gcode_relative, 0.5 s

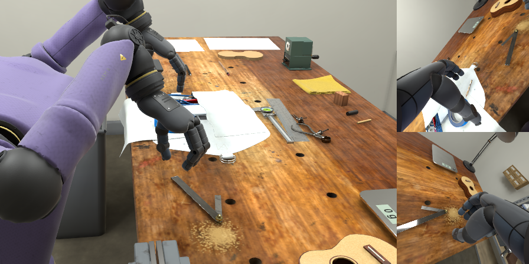R 470 -346 1022, 0 1 -100, 76 -65 -1, 32, tips 17 17 106, 26 65 107, 7 65 107. L 460 -58 1060, -8 3 -100, -97 23 9, 83, tips 17 11 104, 26 -92 107, 7 -92 107. Camera 375 -1072 1392, 16 90 -40, 99 -16 3

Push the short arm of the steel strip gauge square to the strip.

T1 G91 G1 X47.5 Y-14.4 Z-48.1 A0.3 B0.0 C-28.0 S13.5
T1 M100 (thumb) 1.3 21.7 -3.1
T1 M100 (index) 0.0 -16.8 -3.3
T1 M100 (middle) 0.0 -12.8 -1.3
T2 G91 G1 X-8.0 Y-91.2 Z-61.6 A0.9 B3.4 C-9.1 S82.6
